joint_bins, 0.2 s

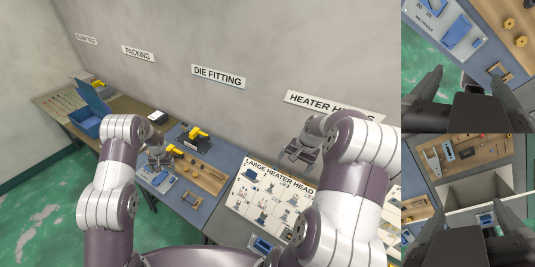R joints 26 13 27 86 -1 49 14, 437 -376 318, 5 -4 -100, -64 -77 -1, 94. L joints 1 43 11 92 0 34 -1, 501 195 177, 0 0 -100, 0 -100 0, 94. Torso joints 802. Base. Camera 27 -1 883, 73 1 -69, 1 -100 0

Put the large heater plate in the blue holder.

128 128 128 128 128 128 128 255 128 128 128 127 128 128 128 255 128 138 95 141
